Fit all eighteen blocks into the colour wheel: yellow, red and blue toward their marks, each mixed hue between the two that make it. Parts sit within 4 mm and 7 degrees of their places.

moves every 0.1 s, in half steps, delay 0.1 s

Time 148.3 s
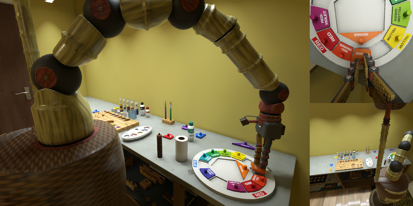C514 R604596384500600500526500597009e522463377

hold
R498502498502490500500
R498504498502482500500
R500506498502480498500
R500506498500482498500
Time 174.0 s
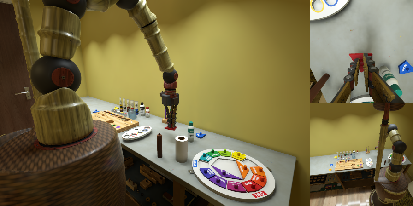C514 R523582460500600501580499559009e474433413

R554448374498432500500
R560474376498430500500
R565494380498430500500
R571500383498430500500
R575502387498430500500
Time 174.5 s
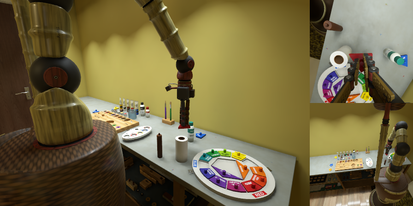C514 R537570429500600502533499594009e475425394

R581504389498430498500
R586514393498430498500
R590530398498430498500
R596558404498430498500
R597582410500432498500
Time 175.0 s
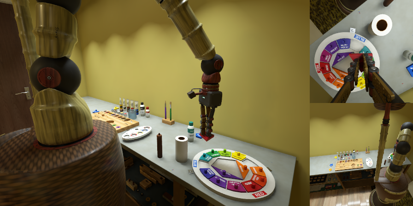C514 R558572402499600501473499596009e488429384

R585598423500440498500
R572596437500452496500
R548578459498468496500
R525554476500480496500
R509528489
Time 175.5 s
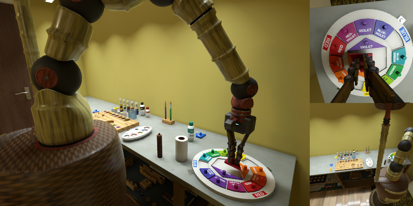C514 R577591386499600501434499575009e508448377

R500512496500498498500
hold
hold
hold
hold
